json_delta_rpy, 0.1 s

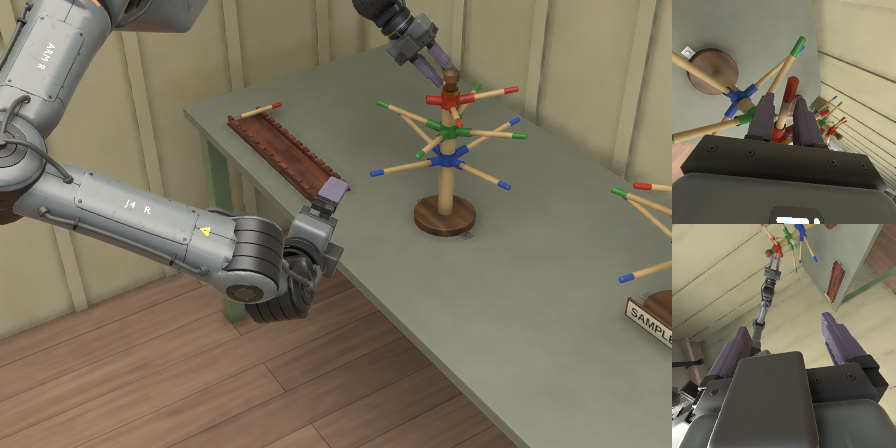R 309 -307 411, 11 98 -18, -33 -14 -93, 94. L 444 356 295, 69 -11 -71, 72 0 70, 27. Base. Camera 494 -1316 1156, -13 79 -59, 99 14 -3

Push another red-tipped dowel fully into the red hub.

{"left": {"position": {"x": -0.5, "y": 0.0, "z": 0.3}, "grip": 0.30}}
